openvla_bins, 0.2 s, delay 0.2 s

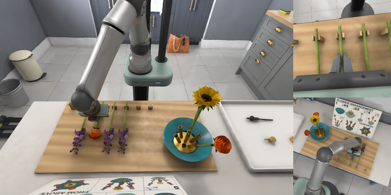R -219 84 688, -7 33 94, 100 3 6, 7. Camera 593, 3 -69 -72

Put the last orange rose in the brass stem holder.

134 119 113 117 131 130 1
